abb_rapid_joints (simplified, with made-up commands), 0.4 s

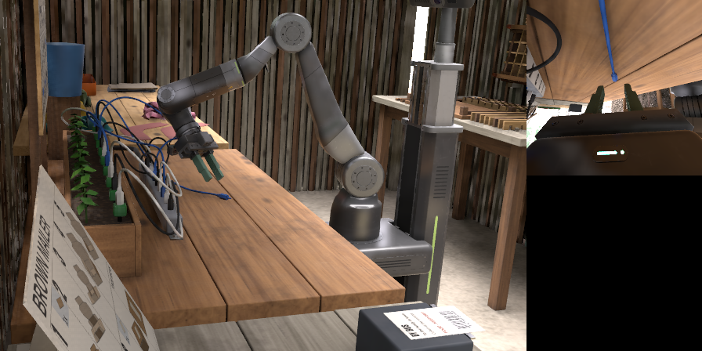R joints 12 37 76 32 99 36, 475 -22 856, -36 62 -70, -81 -58 -10, 36. Torso joints 277. Base. Camera 843 1543 1275, -30 -92 -25, -95 30 5
MoveAbsJ [11.7,36.6,76.2,32.5,99.4,36.0], v10, fine, tool0;
g_MoveTo 36.2;
Set_torso [276.7];
Set_base [0.0,0.0,0.0];

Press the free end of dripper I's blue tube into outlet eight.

MoveAbsJ [7.8,37.3,79.5,31.3,97.1,39.5], v100, fine, tool0;
g_MoveTo 22.3;
Set_base [-0.1,0.0,0.0];
